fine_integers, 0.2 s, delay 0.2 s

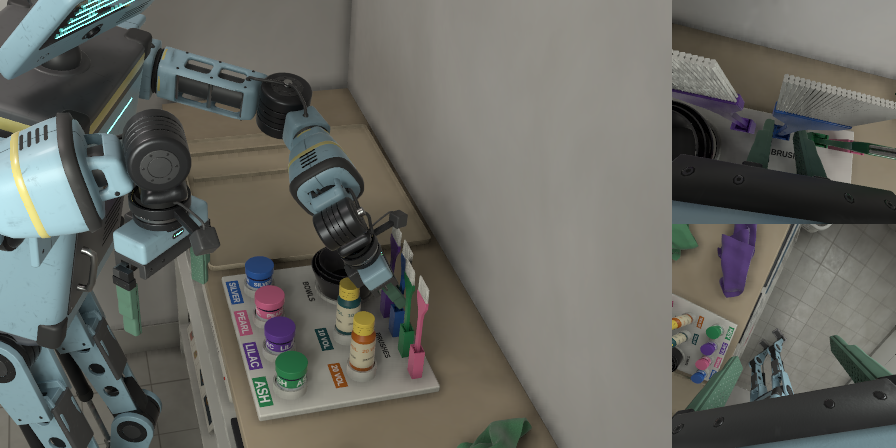R 340 -439 441, 0 0 -100, -42 -91 0, 110. L 602 33 104, 51 22 -83, 40 -92 0, 25. Base. Camera 644 -1296 1194, -10 81 -58, 99 15 4
34044,-43868,44084,30661,-6784,-12,11000,60208,3264,10420,-28368,-5901,-8547,2531,0,0,0

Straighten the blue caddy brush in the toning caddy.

34037,-43872,44090,30662,-6784,-10,11000,56802,1855,16889,-28557,-5667,-8335,6531,-2,-12,1
